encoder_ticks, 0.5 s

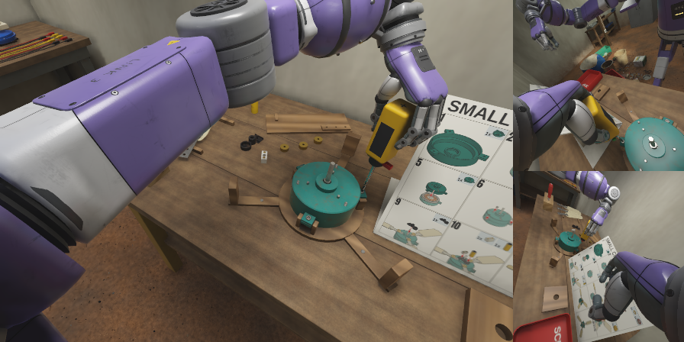R joints 101 75 -42 99 108 -89 -26, 462 -331 322, 0 0 -100, 61 79 0, 16, tips 17 25 106, 17 69 108, 6 44 74, -10 40 66. L joints 118 10 -79 37 121 -98 -84, 576 28 220, -7 0 -100, 45 89 -3, 36, tips 15 -19 125, 20 -71 126, 4 -70 125, -12 -66 122. Torso joints 411. Base. Head 32 47. Camera 160 43 491, 58 36 -73, 53 -85 0
3197,2899,1566,3170,3276,1041,1757,16,17,25,106,17,69,108,6,44,74,-10,40,66,3392,2157,1147,2469,3420,930,1097,36,15,-19,125,20,-71,126,4,-70,125,-12,-66,122,411,0,0,2048,2415,2582

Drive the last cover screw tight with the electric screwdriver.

3197,2900,1567,3172,3277,1041,1759,16,17,25,106,17,69,108,6,43,74,-10,40,66,3393,2199,1157,2547,3418,971,1181,21,16,-46,118,20,-55,122,5,-62,123,-11,-62,121,411,0,0,2048,2415,2582
